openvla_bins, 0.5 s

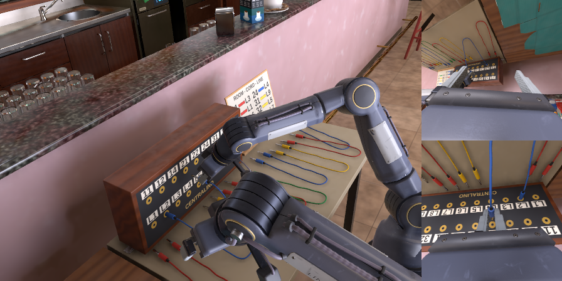R -18 109 1115, -39 56 73, -59 46 -66, 13. L 10 179 686, -21 42 88, -89 30 -35, 110. Base. Camera 832, -8 -85 -51

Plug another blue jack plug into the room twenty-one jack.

120 122 134 128 127 126 0 128 128 128 128 128 128 255 128 128 128
